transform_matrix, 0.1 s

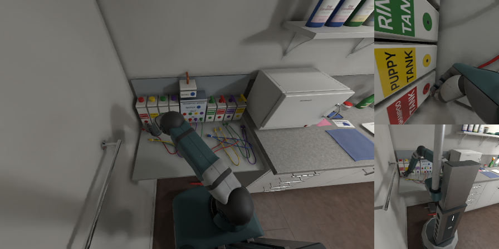R 722 374 900, 74 67 -6, 15 -25 -96, 0, tips 15 42 124, 19 51 125, 6 43 69. Base. Head -10 49. Camera 17 160 1661, 64 -11 -76, -17 -99 0
matrix: 0.656 0.148 0.740 0.722 -0.701 -0.246 0.670 0.374 0.282 -0.958 -0.058 0.900; gripper: 0.000; thumb: 0.015 0.042 0.124; index: 0.019 0.051 0.125; middle: 0.006 0.043 0.069
base: 0.000 0.000 0.000
head: -0.169 0.861

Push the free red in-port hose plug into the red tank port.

matrix: 0.686 0.202 0.699 0.709 -0.637 -0.298 0.711 0.373 0.352 -0.933 -0.075 0.908; thumb: 0.015 0.032 0.124; index: 0.017 0.061 0.126; middle: 0.006 0.043 0.073
head: -0.171 0.861
